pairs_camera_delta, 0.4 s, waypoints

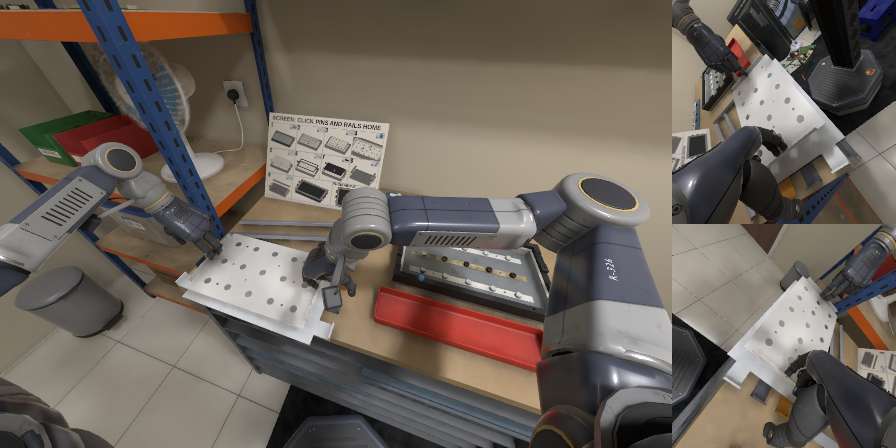R -7 140 486, 29 67 68, -90 -4 43, 47, tips 16 5 123, 15 89 124, 6 44 74, -10 40 66, -21 39 60. L -351 59 567, -20 56 80, -93 -37 2, 70, tips 14 -4 125, 23 -89 125, 6 -89 125, -10 -40 66, -22 -39 60. Base. Camera 514, 0 -73 -68

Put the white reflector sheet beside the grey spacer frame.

R: position x=-5 y=+29 z=+30 rotation rx=+0.5 ry=-0.3 rz=-0.3 grip=-3 thumb thumb_x=+0 thumb_y=+1 thumb_z=+0 index index_x=+0 index_y=-7 index_z=+0 middle middle_x=+0 middle_y=+0 middle_z=+0 ring ring_x=+0 ring_y=+1 ring_z=-1 little little_x=-1 little_y=+0 little_z=-1 | L: position x=-9 y=+28 z=+30 rotation rx=+0.2 ry=-0.4 rz=+0.3 grip=-3 thumb thumb_x=+0 thumb_y=+0 thumb_z=+0 index index_x=+1 index_y=+3 index_z=+0 middle middle_x=+1 middle_y=+3 middle_z=+0 ring ring_x=+0 ring_y=+0 ring_z=+0 little little_x=+0 little_y=+0 little_z=+0 | base forward=+0 left=+0 turn_left=+0.0
